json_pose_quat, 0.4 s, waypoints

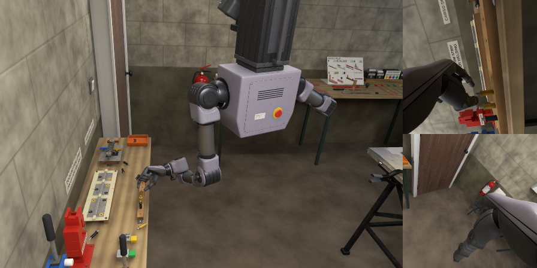R 454 -396 1216, 0 0 -100, 100 0 0, 96, tips 15 -12 123, 26 105 124, 5 106 125, -16 106 122, -40 102 103. L 259 412 924, -53 76 -37, -74 -63 -23, 12, tips 15 -27 125, 22 -66 126, 5 -44 70, -11 -41 62, -27 -38 56. Base. Camera -965 788 1892, 77 -43 -46, -46 -88 5
{"right": {"position": [0.454, -0.396, 1.216], "rotation": [0.000, -0.707, -0.707, 0.000], "gripper": 0.096, "thumb": [0.015, -0.012, 0.123], "index": [0.026, 0.105, 0.124], "middle": [0.005, 0.106, 0.125], "ring": [-0.016, 0.106, 0.122], "little": [-0.040, 0.102, 0.103]}, "left": {"position": [0.259, 0.412, 0.924], "rotation": [0.318, -0.778, 0.285, 0.460], "gripper": 0.012, "thumb": [0.015, -0.027, 0.125], "index": [0.022, -0.066, 0.126], "middle": [0.005, -0.044, 0.070], "ring": [-0.011, -0.041, 0.062], "little": [-0.027, -0.038, 0.056]}, "base": [0.000, 0.000, 0.000]}

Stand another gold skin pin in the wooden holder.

{"left": {"position": [0.307, 0.383, 0.923], "rotation": [0.238, -0.768, 0.490, 0.338], "gripper": 0.015, "thumb": [0.015, -0.025, 0.125], "index": [0.023, -0.068, 0.126], "middle": [0.005, -0.044, 0.072], "ring": [-0.011, -0.040, 0.066], "little": [-0.027, -0.037, 0.059]}}
